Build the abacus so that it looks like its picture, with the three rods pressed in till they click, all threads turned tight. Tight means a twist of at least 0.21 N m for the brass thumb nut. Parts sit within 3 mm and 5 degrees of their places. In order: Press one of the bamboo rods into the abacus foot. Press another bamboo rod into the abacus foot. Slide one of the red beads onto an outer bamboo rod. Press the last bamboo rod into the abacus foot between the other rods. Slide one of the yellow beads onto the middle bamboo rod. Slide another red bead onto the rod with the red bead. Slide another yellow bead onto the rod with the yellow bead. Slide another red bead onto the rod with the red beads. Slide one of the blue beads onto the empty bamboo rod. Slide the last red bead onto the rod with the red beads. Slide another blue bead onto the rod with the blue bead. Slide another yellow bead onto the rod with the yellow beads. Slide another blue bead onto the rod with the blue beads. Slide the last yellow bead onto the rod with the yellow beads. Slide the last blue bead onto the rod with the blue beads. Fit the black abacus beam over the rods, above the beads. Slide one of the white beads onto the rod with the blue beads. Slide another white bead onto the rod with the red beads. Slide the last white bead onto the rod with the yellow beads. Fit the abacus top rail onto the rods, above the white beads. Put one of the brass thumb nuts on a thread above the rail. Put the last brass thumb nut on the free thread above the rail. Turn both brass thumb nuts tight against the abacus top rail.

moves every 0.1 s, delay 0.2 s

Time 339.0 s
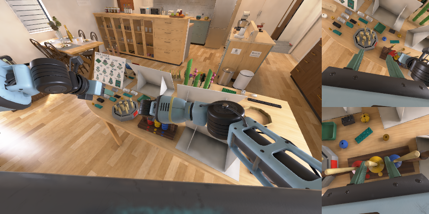C544 R498635367521584550593500462052e551565306 L439575352512575565598500482059e368530273 E503545

hold
hold
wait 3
R501500500
hold
hold
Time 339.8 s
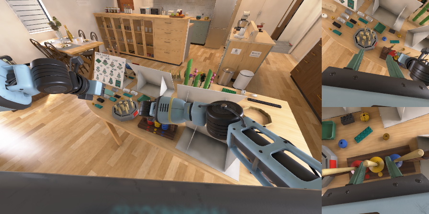C544 R498636368521584550593500462052e551565306 L439575352512575565598500482059e368530273 E503545

hold
R495482489
R491463479
R491452479501498500500
R494453484501497500507 L502501500
R499452491502495500500 L513503500
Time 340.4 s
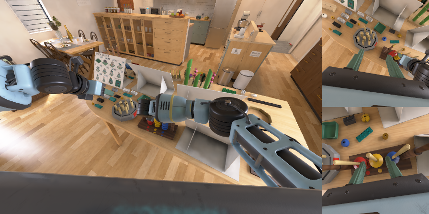C544 R496628363520584550593500462052e553560307 L439575352512575565598500482059e368530273 E503545

R506453497502494499500e518470505 L524504500e512492517
R518460498502493499500e528472504 L530504500501501500500e516491521
R530469495502493499500 L528504500e516493520
R541477493502492500500 L518503499
R546480492502492500500
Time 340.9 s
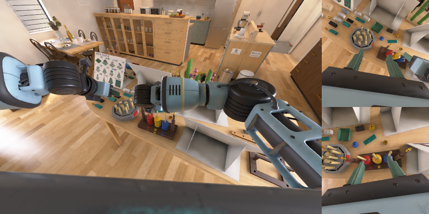C544 R498603358516582555596501472059e563546310 L447576351512574566598500481059e372527279 E503545

R548483491502493499500
R548483491503493499500
R548484492503493500500
R548484492502493500500
R549483492502493499500
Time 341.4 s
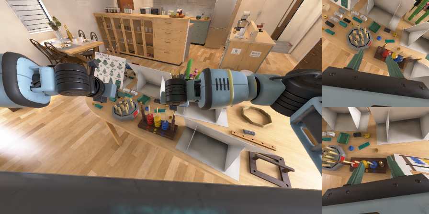C544 R522592354508579561599501486059e592539305 L452577351513574566598500481059e375526282 E503545

R548483491502492499500
R548483491502492499500e549492461
R548483491502493499500e546493457
R548483491502493500500e542497454
R544484492502493500500
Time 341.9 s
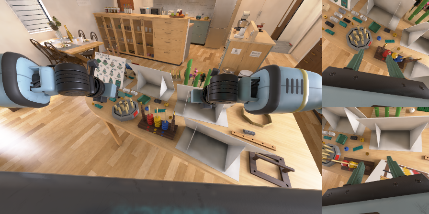C544 R545584349500576564600501499059e620535288 L452577351513574566598500481059e375526282 E503545

R528491495
R509495499501499500500
hold
R499501501
hold
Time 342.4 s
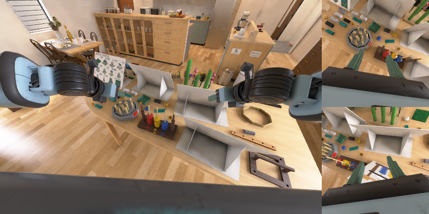C544 R565577345493574567600501509059e635534271 L452576351513574566598500481059e375526282 E503545

hold
L501500500
R500501500 L502500500
hold
L501499500
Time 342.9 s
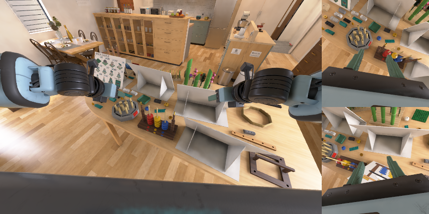C544 R565577345494574567600500509059e635534271 L452577351513574566598500481059e375526282 E503545

hold
hold
hold
B500502497
B501506493
B502510489
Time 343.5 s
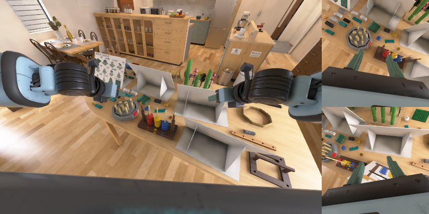C544 R565577345494574567600500509059e635534270 L452576351513574566598500481059e375526283 E503545

B503513485
B504517480
R500500500 B505521476
B506524472
B506526469
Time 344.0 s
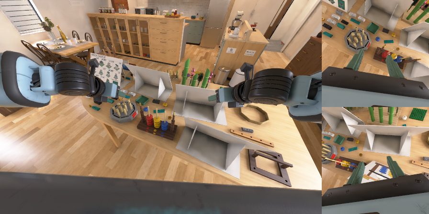C544 R565577345494574567600501509059e635534270 L452576351512574566598500481059e375526283 E503545

B507529466
B507531464
B508534461
B508535459
B509537457
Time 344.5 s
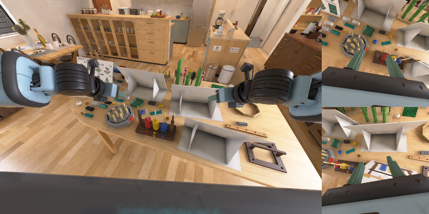C544 R565577345494574567600501509059e635534270 L452576351512574566598500481059e375526283 E503545

B509537456
B510538455
B510539454
B510539455
B509538456
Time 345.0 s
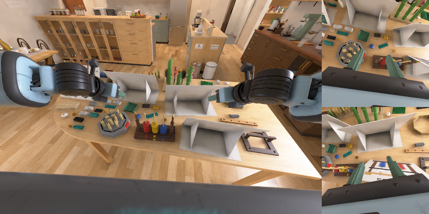C544 R566577345494574567600500509059e635534270 L452576351512574566598500481059e375526283 E503545

B509537456
B509536457
B508535458
B508534461
B508531463
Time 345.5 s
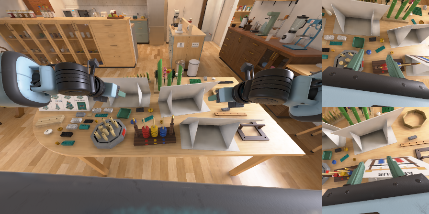C544 R566577345494574567600500509059e635534270 L452576351513574566598500481059e375526283 E503545

B507528467
B506526470
B505523473
B504520476
B503517480
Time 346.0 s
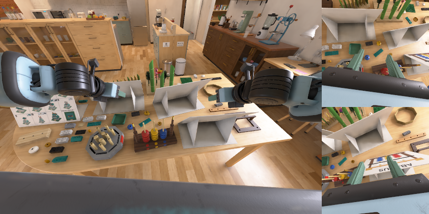C544 R566577345494574567600500509059e635534270 L452576351513574566598500481059e375526283 E503545

B503513485
L501500500 B502510489
B501506493
hold
hold
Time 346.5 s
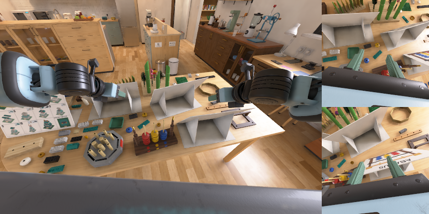C544 R566577345494574567600500509059e636534270 L452576351513574566598500481059e376526283 E503545

hold
hold
hold
hold
hold
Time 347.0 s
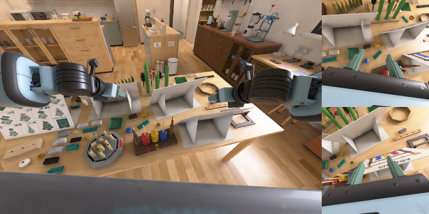C544 R565577345494574567600500509059e635534270 L452576351513574566598500481059e375526283 E503545

hold
L499512506498488498500
L498525511496477495500
L498531514495472494500
L498530513495471494500
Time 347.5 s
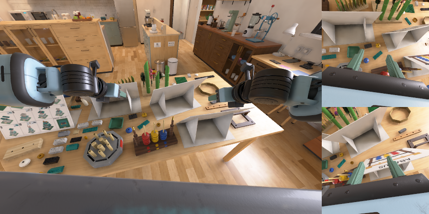C544 R566577345494574567600500509059e636534271 L452580353507575566600498493059e377526285 E503545

L498530511495471494500
L498530510496472494500
L499530508496472495500e525512520
L499531506495472495500e524512518
L499531505495472494500e522515516
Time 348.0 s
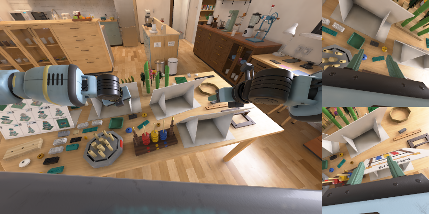C544 R566577345494574567600500509059e635534270 L451596359483581556589488544059e389533298 E503545

L498533502495472494500
L498531500496472494500
L499531499496472494500
L499532498496473494500
L500533497495473494500
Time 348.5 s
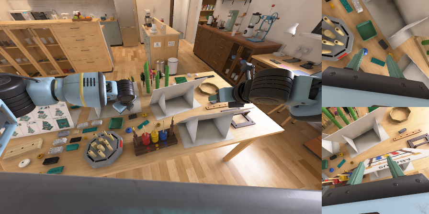C544 R565577345494574567600500509059e635534270 L450613360468588534552486584059e401542306 E503545

L500533496495472494500
L500533496495472494500e515520503
L501532496496473494500e514519502
L501532496496473494500e513521501
L501534496495472494500
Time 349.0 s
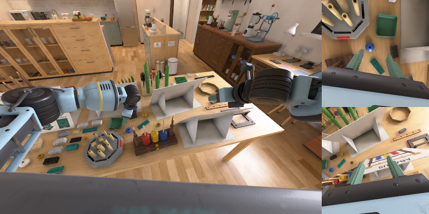C544 R566577345494574567600500509059e635534270 L450631359468594508501492600059e409554309 E503545

L502530497496474495500
L501518498498484497500
hold
hold
hold
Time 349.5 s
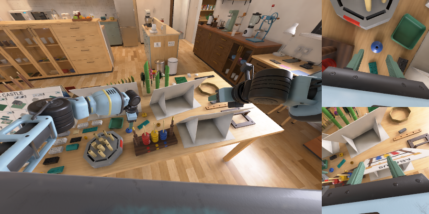C544 R566577345494574567600500509059e635534270 L451645357476597490461500592059e415565309 E503545

hold
hold
L499500501
L499501501
L499501501
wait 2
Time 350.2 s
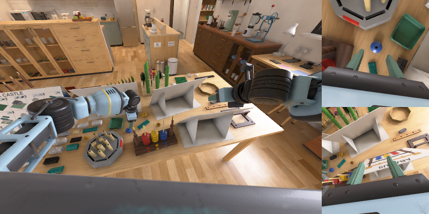C544 R566577345494574567600500509059e635534270 L451645358476597490462500592059e415565309 E503545

hold
L494520499
L488540498
L488546497
L493536499500500499500
L497520499
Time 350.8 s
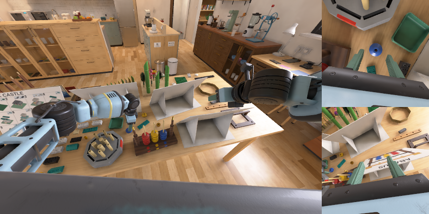C544 R566577345494574567600500509059e635534271 L448654357476596490461500592059e416569308 E503545

L499507499
hold
L500500500500500500460
L500500500500500500460
L501500500500500500460
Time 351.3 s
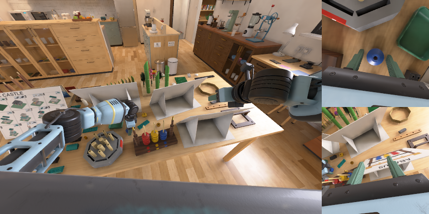C544 R565577345494574567600500509059e635534270 L446663357477597490461500592059e419575307 E503545

L500500500500500500490
L500500500500500500490
L500500500500500500490
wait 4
L501477500e490484504
L503454499500501500500e481471506
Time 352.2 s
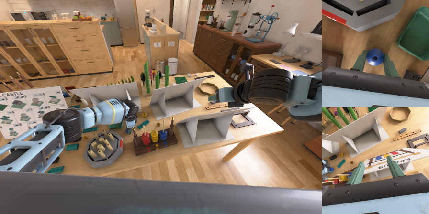C544 R566577345494574567600500509059e635534270 L446664357477597490461500592042e419575307 E503545

L506442499500510500500e479466505
L511446496499519500500e484470503
L515446496499523500500e488469503
L516446495499524500500e492470502
L516446495500525500500e493471501
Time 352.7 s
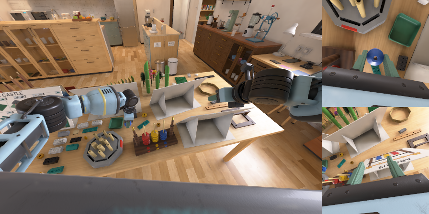C544 R566577345494574567600500509059e635534270 L449642356475597494475500597042e411562308 E503545

L517446495500525500500e495471501
L518451494499524500500e498473502
L520452494500524500500
L526459492500525500500
L532469489500525500500
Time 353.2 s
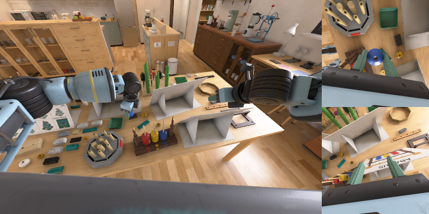C544 R566577345494574567600500509059e635534270 L458614353475597505521500598042e407546309 E503545

L539481486499524501500
L546490484500524500500
L550497482500524500500e530495508
L552501481500524500500
L551507481500525500500
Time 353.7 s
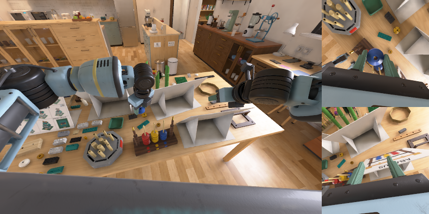C544 R565577345494574567600500509059e635534270 L479599345480597517566500575042e415539311 E503545

L549516481500525500500
L548522482500524499500
L543524484500522499500
L527516490500514500500
hold
